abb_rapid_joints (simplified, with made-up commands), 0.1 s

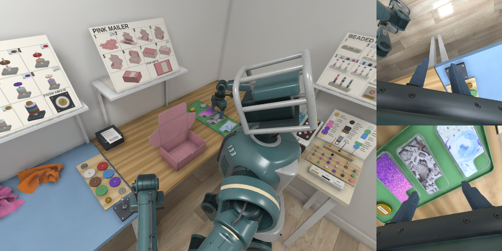R joints 79 110 -89 112 90 -79 -45, 260 -534 897, 0 1 -100, -73 68 1, 85. L joints 84 69 -82 131 86 -91 1, 358 255 943, 9 -1 -100, 87 49 7, 40. Torso joints 368. Base. Camera 144 528 1663, 22 -73 -65, -94 -32 5
T_ROB_R: MoveAbsJ [78.5,110.0,-89.2,112.3,90.2,-79.3,-44.7], v10, fine, tool0;
T_ROB_R: g_MoveTo 84.8;
T_ROB_L: MoveAbsJ [84.1,68.8,-81.9,130.6,86.0,-90.6,1.1], v10, fine, tool0;
T_ROB_L: g_MoveTo 40.5;
Set_torso [368.4];
Set_base [0.0,0.0,0.0];

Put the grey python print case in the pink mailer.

T_ROB_R: MoveAbsJ [77.2,109.5,-90.6,104.7,91.0,-76.4,-68.6], v400, fine, tool0;
